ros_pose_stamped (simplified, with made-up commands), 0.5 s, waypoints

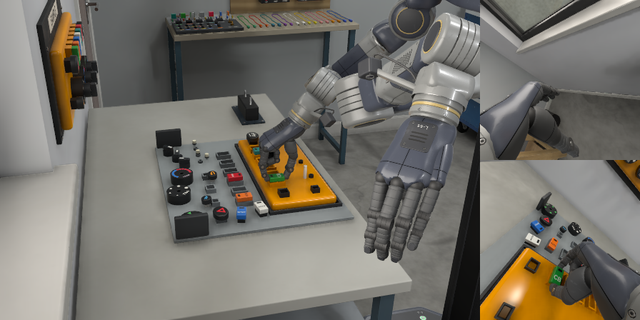R 465 -65 56, 1 0 -100, 100 0 1, 18, tips 15 24 124, 15 68 125, 6 45 63, -10 43 56, -22 42 51. L 472 506 282, 0 0 -100, -73 -68 0, 96, tips 15 12 123, 21 -106 124, 4 -106 125, -13 -107 122, -28 -104 102. Base. Camera 785 1051 673, -18 -88 -45, -98 21 -1
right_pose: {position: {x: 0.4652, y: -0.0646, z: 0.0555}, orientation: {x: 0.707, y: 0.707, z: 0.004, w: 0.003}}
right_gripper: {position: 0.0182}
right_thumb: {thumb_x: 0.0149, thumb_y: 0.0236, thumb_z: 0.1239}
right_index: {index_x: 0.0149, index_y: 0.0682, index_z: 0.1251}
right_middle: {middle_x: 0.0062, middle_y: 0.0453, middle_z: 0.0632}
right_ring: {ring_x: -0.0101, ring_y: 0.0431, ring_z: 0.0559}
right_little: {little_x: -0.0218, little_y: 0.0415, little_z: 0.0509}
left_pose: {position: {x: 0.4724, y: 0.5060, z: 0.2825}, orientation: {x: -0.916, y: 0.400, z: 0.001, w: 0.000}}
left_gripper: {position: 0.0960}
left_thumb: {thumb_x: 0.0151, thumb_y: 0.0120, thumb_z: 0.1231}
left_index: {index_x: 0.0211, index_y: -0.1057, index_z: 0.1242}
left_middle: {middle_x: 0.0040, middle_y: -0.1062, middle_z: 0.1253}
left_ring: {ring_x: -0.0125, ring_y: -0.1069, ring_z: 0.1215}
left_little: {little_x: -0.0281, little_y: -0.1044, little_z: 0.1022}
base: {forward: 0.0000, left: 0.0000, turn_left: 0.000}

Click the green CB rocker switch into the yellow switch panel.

right_pose: {position: {x: 0.4652, y: -0.0646, z: 0.0535}, orientation: {x: 0.708, y: 0.706, z: 0.000, w: 0.000}}
right_gripper: {position: 0.0239}
right_thumb: {thumb_x: 0.0151, thumb_y: 0.0192, thumb_z: 0.1239}
right_index: {index_x: 0.0151, index_y: 0.0725, index_z: 0.1252}
right_middle: {middle_x: 0.0062, middle_y: 0.0445, middle_z: 0.0628}
right_ring: {ring_x: -0.0102, ring_y: 0.0434, ring_z: 0.0557}
right_little: {little_x: -0.0214, little_y: 0.0415, little_z: 0.0509}
left_pose: {position: {x: 0.4724, y: 0.5060, z: 0.2825}, orientation: {x: -0.915, y: 0.403, z: 0.002, w: 0.000}}
base: {forward: 0.0004, left: 0.0006, turn_left: 0.000}
